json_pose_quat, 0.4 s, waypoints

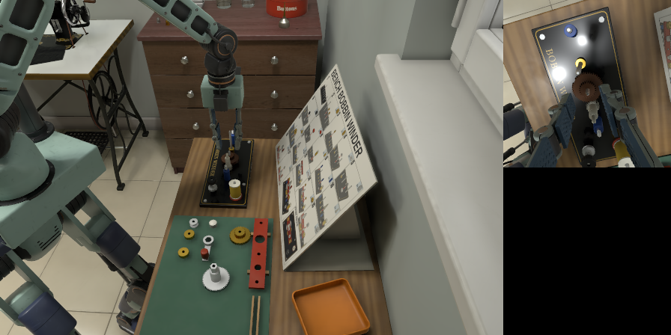R 317 392 887, 0 0 -100, 92 40 0, 36. Base. Camera 766 -279 1512, -37 65 -67, 89 46 -4
{"arm": {"position": [0.317, 0.392, 0.887], "rotation": [0.002, -0.550, -0.835, 0.000], "gripper": 0.036}, "base": [0.000, 0.000, 0.000]}

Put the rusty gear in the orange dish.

{"arm": {"position": [0.317, 0.392, 0.854], "rotation": [0.001, -0.550, -0.835, -0.001]}, "base": [-0.001, 0.000, 0.000]}
